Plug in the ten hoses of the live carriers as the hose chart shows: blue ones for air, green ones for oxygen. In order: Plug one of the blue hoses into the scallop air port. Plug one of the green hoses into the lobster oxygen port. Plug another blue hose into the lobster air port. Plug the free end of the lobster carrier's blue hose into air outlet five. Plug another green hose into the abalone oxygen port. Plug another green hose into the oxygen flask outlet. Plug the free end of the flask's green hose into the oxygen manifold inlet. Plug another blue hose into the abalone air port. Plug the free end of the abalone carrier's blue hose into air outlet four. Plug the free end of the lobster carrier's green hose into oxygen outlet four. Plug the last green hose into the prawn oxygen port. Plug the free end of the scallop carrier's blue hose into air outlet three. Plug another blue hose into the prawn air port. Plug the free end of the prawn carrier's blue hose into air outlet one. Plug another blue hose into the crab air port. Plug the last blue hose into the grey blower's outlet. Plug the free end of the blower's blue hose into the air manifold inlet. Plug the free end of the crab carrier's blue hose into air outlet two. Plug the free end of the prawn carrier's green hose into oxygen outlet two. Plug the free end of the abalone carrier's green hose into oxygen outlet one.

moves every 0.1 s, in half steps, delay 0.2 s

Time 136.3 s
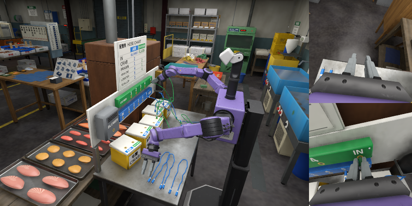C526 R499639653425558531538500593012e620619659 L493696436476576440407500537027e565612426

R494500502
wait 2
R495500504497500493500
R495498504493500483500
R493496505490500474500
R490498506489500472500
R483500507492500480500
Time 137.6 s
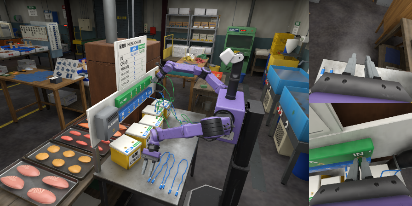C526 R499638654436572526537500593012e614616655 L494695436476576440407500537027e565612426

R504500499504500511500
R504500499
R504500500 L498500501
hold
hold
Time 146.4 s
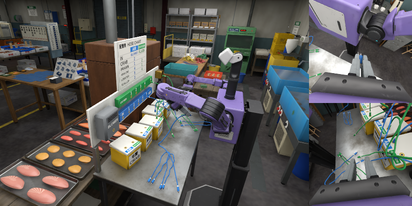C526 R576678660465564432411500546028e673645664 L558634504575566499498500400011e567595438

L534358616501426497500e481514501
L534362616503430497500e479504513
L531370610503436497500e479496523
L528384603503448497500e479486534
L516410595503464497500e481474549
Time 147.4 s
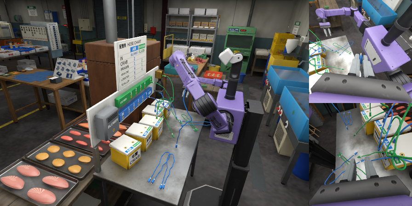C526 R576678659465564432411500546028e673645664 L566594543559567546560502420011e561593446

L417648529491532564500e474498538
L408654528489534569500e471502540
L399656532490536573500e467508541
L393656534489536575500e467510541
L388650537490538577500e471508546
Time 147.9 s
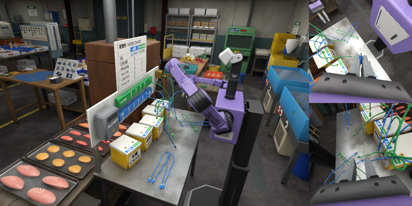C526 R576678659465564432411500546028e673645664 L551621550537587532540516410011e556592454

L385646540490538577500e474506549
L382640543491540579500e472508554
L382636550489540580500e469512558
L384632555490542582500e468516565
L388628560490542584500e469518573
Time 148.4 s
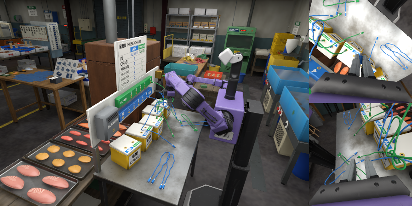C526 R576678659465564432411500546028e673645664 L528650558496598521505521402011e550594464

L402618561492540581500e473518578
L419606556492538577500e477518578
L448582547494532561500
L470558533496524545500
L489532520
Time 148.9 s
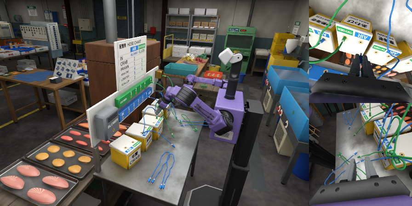C526 R576678659465564432411500546028e673645664 L508674569451585520471506404011e544597478

L497516508
hold
hold
hold
hold
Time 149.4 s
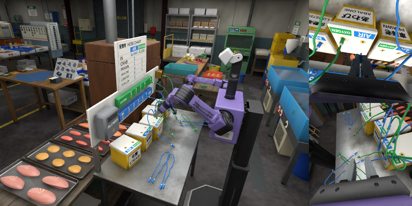C526 R576678659465564432411500546028e673645664 L505680572441577524463500407011e543599485

hold
hold
hold
hold
hold
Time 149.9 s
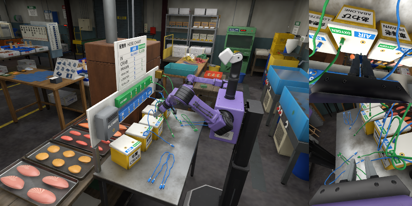C526 R576678659465564432411500546028e673645664 L505680572441577524463500407011e543599485

hold
hold
L499514498503500507500
L497530499505500513500
L497550499506500521500
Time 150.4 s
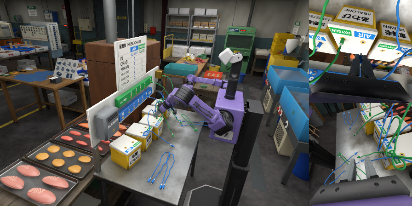C526 R576678659465564432411500546028e673644664 L505680572441577524463500407011e543599485

L496560500508500525500e485526532
L497556499506502521500
L497544499
L497530499
L500522500
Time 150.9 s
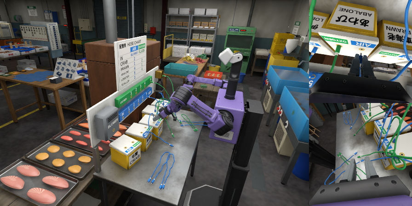C526 R576678660465564432411500546028e673645664 L504689572431568527463499407011e541602489

L500514500
hold
hold
hold
L498512501
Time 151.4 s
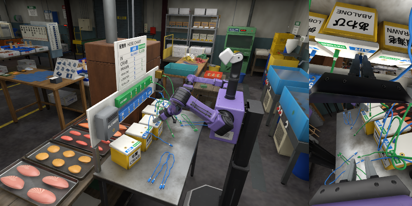C526 R577678659465564432411500546028e673645664 L504692572430566528462499407011e540604491

L498518501
L498524501
L496528501
L496528501
R494502502 L496524501
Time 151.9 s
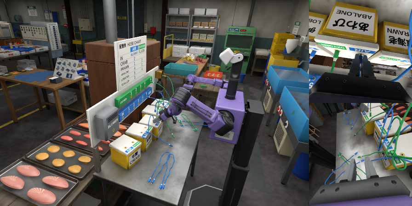C526 R577677659465564432411499546028e673644664 L505693572429565528462499407011e540604492

L497514499
L499506498
L501504497
hold
L502504499
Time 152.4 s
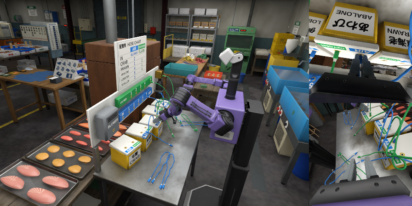C526 R577678659465564432411500546028e673645664 L504693572430565528462499407011e540605492

hold
L501504497
hold
hold
L501504497502498506500
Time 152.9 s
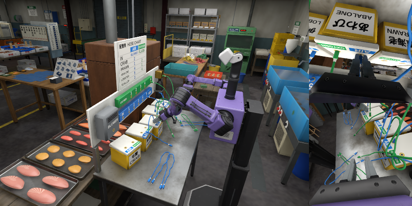C526 R576678659465564432411500546028e673645664 L504693572430566528462499407011e540604492

L504508499506500515500
L500516500506500515500
L498524501504500509500
L496526501501500502500
L496524500
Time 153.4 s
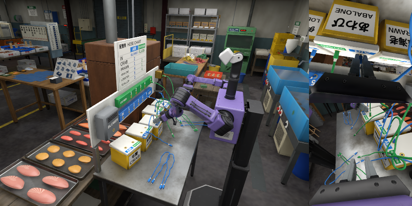C526 R577677659465564432411500546028e673644664 L505693572425559530462500407011e540605493

L497512499497500493500
L499502498496500489500
L499500498495500487500
hold
hold
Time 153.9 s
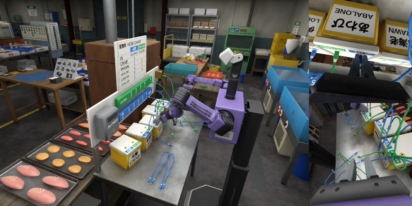C526 R576678659465564432411500546028e673645664 L505694572426560530462500407011e540605493

L502500499
hold
hold
L501500497
L502500499
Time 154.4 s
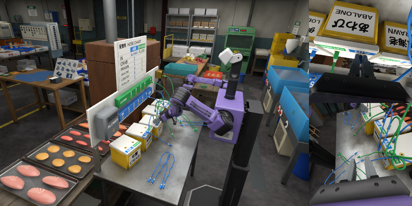C526 R576678659465564432411500546028e673645664 L505694572427562529462500407011e540604493

L501500497497500493500
L503502497492500486500
L503504497489500472500
L506506498486500465500
L506512498488500470500
L504518499493500481500
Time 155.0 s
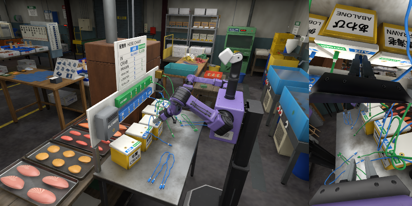C526 R576678660465564432411500546028e673644664 L505694572433569527462499407011e540604492

L502518499496500491500
L502516499
L501506497e496506495
L501498497
L501496497
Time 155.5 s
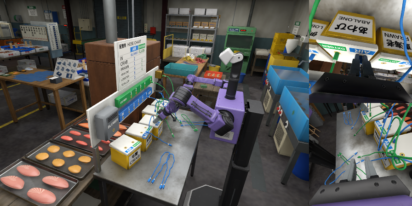C526 R577677659465564432411499546028e673644664 L505694572439576524463500407011e541603491

hold
hold
hold
L502496499500500500517
hold
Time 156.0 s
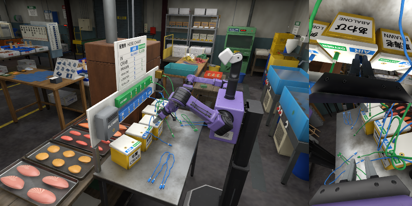C526 R576678660465564432411500546028e673645664 L505694572441577524463500407011e540603490

hold
hold
hold
L506492498
L514480492
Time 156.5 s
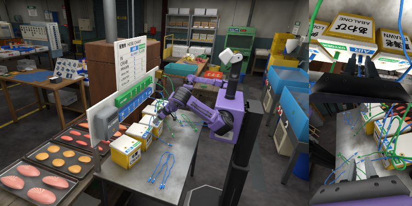C526 R576678659465564432411500546028e673645664 L505693572441577524463500407028e540603490

L536462481502498495500
L556450469505492485500
L580450446509486468500e523468422
L599462424512478450500e519480391
L606488406517472435500e510506369
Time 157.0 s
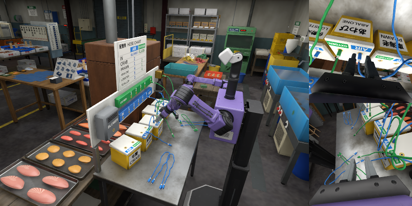C526 R576678660465564432411500546028e673645664 L511688569444579524464503407028e543599487

L604512400520468425500e504530360
L589542404521466423500e495560364
L568566412522464420500e490586373
L546590426521464418500e484606390
L525608438521464418500e482620408
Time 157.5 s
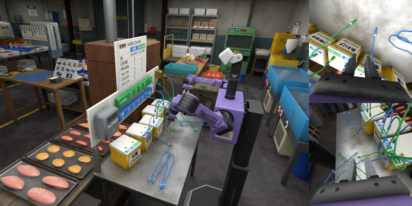C526 R576678659465564432411500546028e673645664 L530688551477594527489525404028e545600463

L503618454521466423500
L487618468518468428500
L481600484517474439500
L483572496512480454500
L490542502509486473500
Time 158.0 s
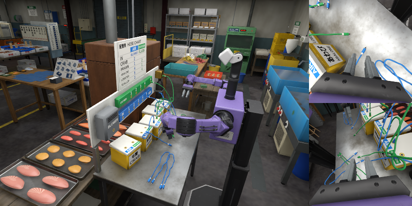C526 R576678659465564432411500546028e673645664 L533709541520590540528534410028e541622446

L496520501
L500508500502496495500
hold
L500500500
hold
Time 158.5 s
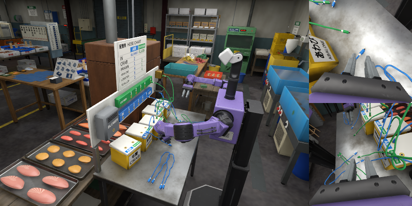C526 R576678659465564432411500546028e673645664 L532716541531583546540532414028e539631446

hold
hold
L503500501500502500491
L510506504499506503500
L521512509497516503500
L529522512494536507500e479504539
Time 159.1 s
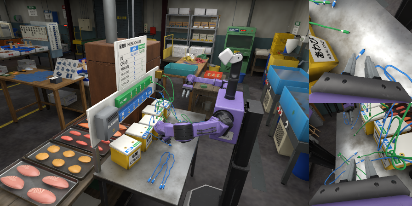C526 R576678659465564432411500546028e673645664 L532716541531583546540532414020e539631446

L533528513491556510500e471506557
L530532511487572512500e465508579
L523534510486576514500e466506587
L511538511489562511500e472512576
L498540512492540507500
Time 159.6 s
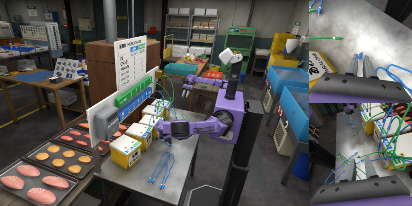C526 R576678659465564432411500546028e673645664 L537720543537587534516530406019e535631454

L490538513497520503500
L487534510
L490522506
L494512502498500501500
L497504497494496500500
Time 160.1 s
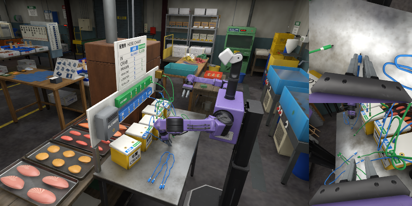C526 R576678659465564432411500546028e673645664 L537728545540590518487525404019e531634466

L501500493486492502500
L501500491475486502500
L501498491466482501500
L499500492464482502500e496480549
L498498494470484501500e498480544
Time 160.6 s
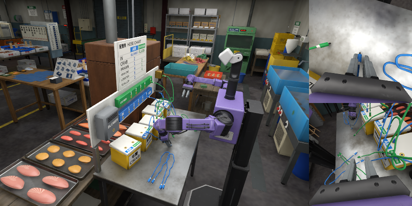C526 R576678659465564432411500546028e673645664 L536729545539591513489519402019e530633469

L500500496481490501500
L501500497489496500500
hold
L499500498498500501481
L499500498500500500500
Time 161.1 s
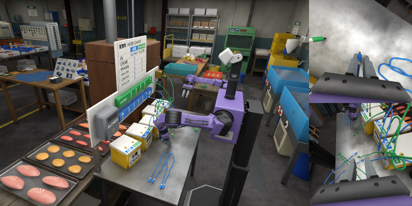C526 R576678659465564432411500546028e673645664 L536729544538592500499501400019e530630477

hold
L500500500
hold
hold
L502484499500502500500
L504466494499506498500
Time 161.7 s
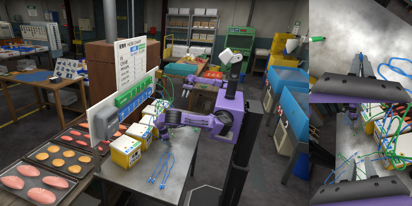C526 R576678659465564432411500546028e673645664 L536729544538592500499500400011e530630477

L513440473499526496500e508470477
L522420452495548493500e511462474
L520402436493570492500e515456472
L511392431490582491500
L494388431487588490500
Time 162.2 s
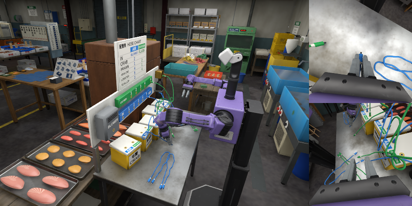C526 R576678660465564432411500546028e673645664 L538722541539592495489500401011e531626474

L481390437486590491500
L464394443484592493500e518448512
L450398451483592496500e517454515
L435404461484592498500e516460517
L422410473483592500500e513466523
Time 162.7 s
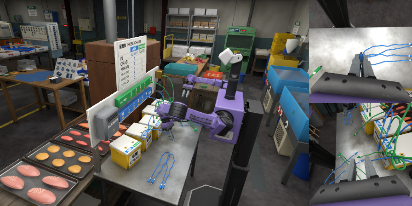C526 R576678659465564432411500546028e673645664 L537701528533589468436495423011e534615472

L413416487484592502500e512472523
L406420501484592504500e506482526
L400426519485592506500e502494525
L395432534486592508500e494506524
L393440551487592510500e488522524
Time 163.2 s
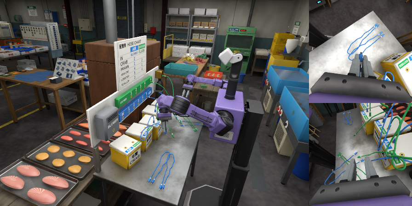C526 R576678659465564432411500546028e673645664 L522683523505584446404490475011e537609475

L393446567489592511500e481536523
L398452584490592513500e476552525
L405458601493592514500e473566528
L414464619493592516500e470580533
L424470632495592515500e473590539
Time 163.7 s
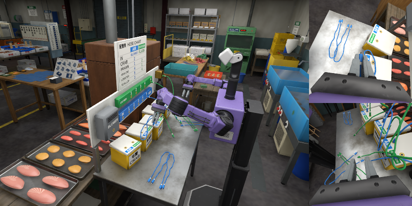C526 R576678659465564432411500546028e673645664 L502671533467579448408486537011e535613480

L439476648498592516500e477596544
L453482657500592515500e484588547
L473488668502592516500e492580549
L490492674505592517500e498562548
L511498679507592517500e502548549
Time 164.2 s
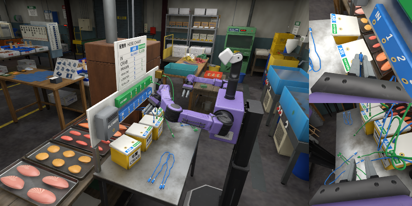C526 R576678659465564432411500546028e673645664 L487665558436573476447482583011e530629488

L528502678509590516500e505542543
L544506668508586514500e506532536
L552506651509580512500e506530530
L549506616508564510500e504522522
L538502579507546506500e503514512
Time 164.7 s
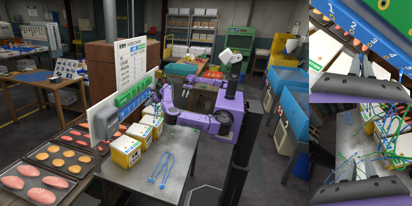C526 R576678659465564432411500546028e673645664 L489665592428567519505477597011e530638498

L524500544505528502500e501510508
L513500521
hold
hold
hold
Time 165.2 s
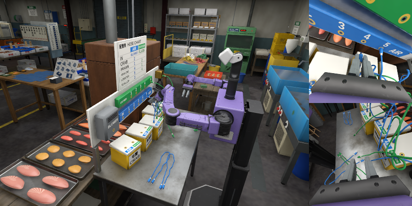C526 R576678659465564432411500546028e673645664 L496666608435563543535474590011e531641501

L488502507501498504500
L473502513503498507500
L455502522505496513500
L448502525505496513500
L453502523504498511500e506506521
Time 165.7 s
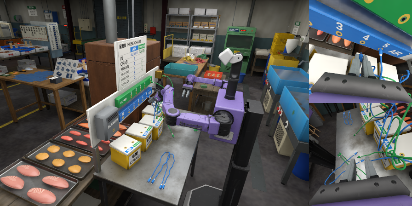C526 R576678659465564432411500546028e673645664 L493666610434561544536474590011e531642502

L462502518e505508517
L474500510
L481500507
L489500504
hold
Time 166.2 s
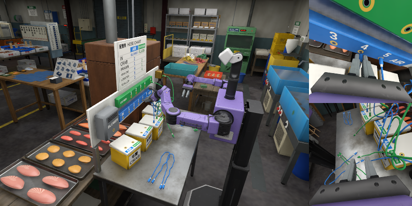C526 R576678659465564432411500546028e673645664 L485667614430556544536474590011e532642506

hold
hold
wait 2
L491502506
L486502508
L479504513
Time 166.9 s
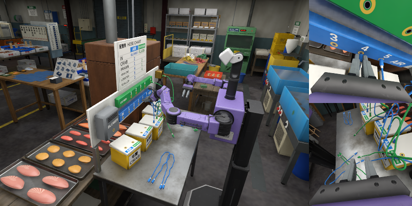C526 R576677659465564432411500546028e673645664 L485666614430556544536474590011e533642506

L476504514
hold
hold
L498502505
L504500500
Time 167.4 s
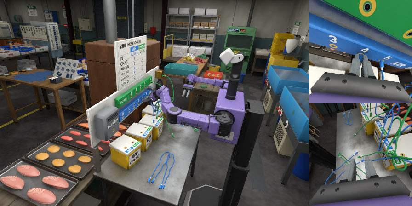C526 R577677659465564432411499546028e673645664 L483666614430557544536475590012e533642508

L508500499
hold
hold
hold
L506498500
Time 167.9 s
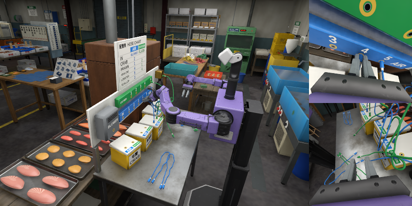C526 R576678660465564432411500546028e673645664 L483666614430556544536474590011e533641506

hold
hold
L506498500500500500516
hold
hold
L502500499
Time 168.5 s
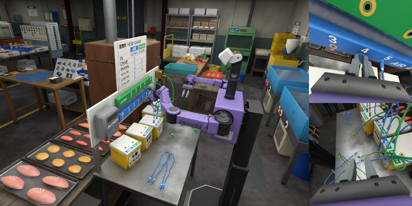C526 R576678659465564432411500546028e673645664 L483666614430556544536474590027e533641506

R507500495 L507496495e498508494
R517502484 L516488487
R542508466 L530472467
R569518440e574520464 L541454441
R586534418504490499500e582520456 L529446406499492498500
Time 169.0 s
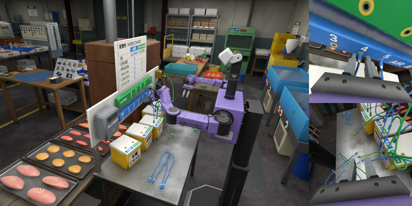C526 R578678658465564432411500546028e674645663 L485665613430556544536474590027e532642506

R585554401508474499500e566516461 L500452377498478494500
R560572403515454500500e523502487 L469464353496464491500e487478413
R522586416520436501500 L447478342495452487500e491480419
R479594437524424501500 L443490336494446485500e495482424
R445596460526418500500 L446496334493440483500e500480429
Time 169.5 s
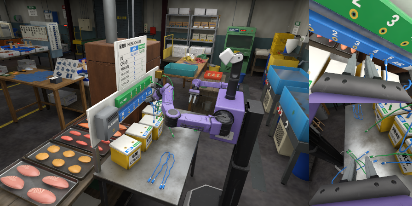C526 R592687642474567431406497533028e686649657 L487656593427558536525474593027e529638492

R418594477526418500500 L454500331493438483500e502482430
R400592493527420502500 L462506325491438484500e505484431
R391586503527424502500 L472508324491438484500e508480430
R390580510525430503500 L482514322491436484500e511480431
R405566510522442502500 L493518322493436483500e515478429
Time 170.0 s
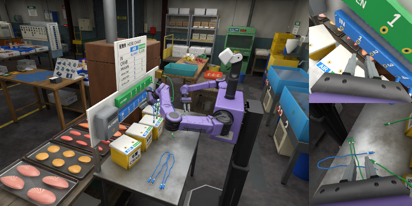C526 R580705636511579439403496478028e659643668 L478656560425566504485477596027e529635477

R433550510516456502500 L503520324493434483500e518478428
R462532507512470502500 L514524324491436484500e523478424
L525526326491436484500e528476424
R494504502 L535530329491438484500e532474425
L538536332491438484500e539468424
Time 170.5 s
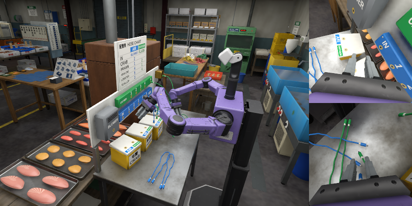C526 R564717637529585456416500445028e628641666 L477660525438573472445485582027e532631462

L544542336494440485500e543470425
L547546337494444485500e549474422
L548550341495448487500e552486421
R500500500 L548556345495454487500
L540562348496464489500
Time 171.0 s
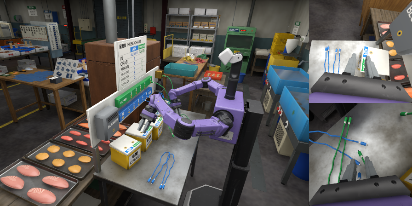C526 R564717637529585457417500444028e626641666 L485667493461576448417494555027e539626446

L528568351497476493500
L518572351
L512576353
L511578356
L511580362
